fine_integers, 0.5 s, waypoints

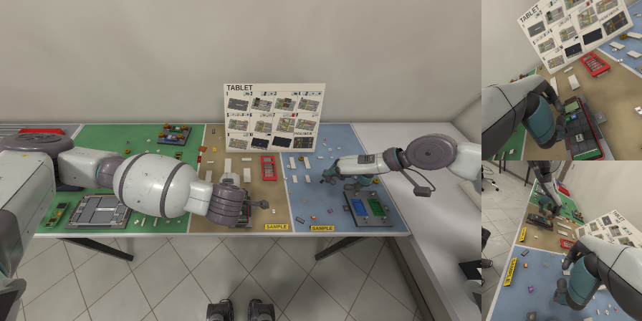R 432 -339 116, 1 0 -100, 43 90 0, 12, tips 24 35 133, 26 81 135, 9 54 93. L 419 29 44, 1 0 -100, -99 -12 -1, 2, tips 24 -41 134, 27 -72 136, 9 -54 83. Base. Head 0 53. Camera 122 -1 666, 60 0 -80, 0 -100 0
43204,-33852,11639,6928,30578,51,1155,2409,3543,13339,2611,8060,13541,882,5417,9284,41946,2886,4376,-23438,20835,-69,186,2406,-4105,13382,2733,-7224,13615,900,-5439,8253,0,0,0,8,9212

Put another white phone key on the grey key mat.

43157,-33787,11600,6929,30584,38,1151,2419,3567,13337,2624,7984,13538,883,5425,9252,53812,18389,5495,-20873,23403,31,1791,2399,-3138,13299,2542,-8405,13512,839,-5417,9268,-5,-5,2,7,9207
